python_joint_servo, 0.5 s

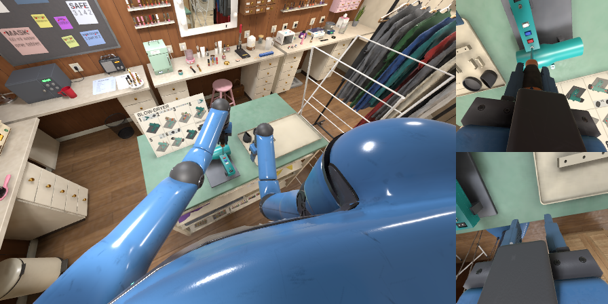R joints 23 8 105 0 -113 -23, 441 -370 122, 0 0 -100, 0 -100 0, 42. L joints -42 56 42 0 -98 -165, 557 -212 220, 0 0 -100, 45 89 0, 30. Torso joints 827. Base. Camera 95 -30 860, 50 -23 -83, -42 -91 0
right.servo_j([0.405, 0.134, 1.836, -0.001, -1.968, -0.406])
right.gripper.move(0.042)
left.servo_j([-0.732, 0.978, 0.726, -0.001, -1.704, -2.882])
left.gripper.move(0.030)
torso.move(0.827)
base.move(0.000, 0.000, 0.000)

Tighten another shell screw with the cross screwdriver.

right.servo_j([0.405, 0.133, 1.837, -0.001, -1.969, -0.406])
left.servo_j([-0.733, 0.977, 0.741, 0.002, -1.716, -2.508])
left.gripper.move(0.000)
